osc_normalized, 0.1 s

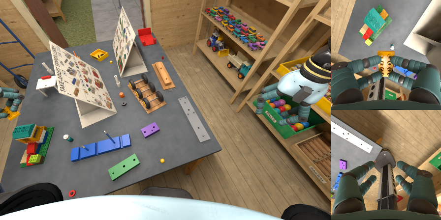R 363 -290 1127, -7 4 -100, -54 -84 0, 46, tips 19 -31 131, 19 31 131, -19 31 131, -19 -31 131. L 341 555 1064, -4 -3 -100, 86 -51 -2, 14, tips 18 15 108, 19 -16 109, -19 -15 109, -19 14 109. Base. Head 4 56. Camera 123 6 1463, 56 4 -83, 7 -100 0

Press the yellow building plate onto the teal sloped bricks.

[0.000, 0.002, 0.000, 0.000, 0.000, 0.000, 0.18, 0.000, 0.000, 0.000, 0.000, 0.000, 0.000, 0.000, 0.000, 0.000, 0.000, 0.000, 0.000, -0.005, 0.121, -0.116, -0.001, -0.001, 0.210, 1.00, 0.000, 0.000, 0.000, 0.000, 0.000, 0.000, 0.000, 0.000, 0.000, 0.000, 0.000, 0.000, 0.000, 0.000, 0.000, 0.000, 0.000]
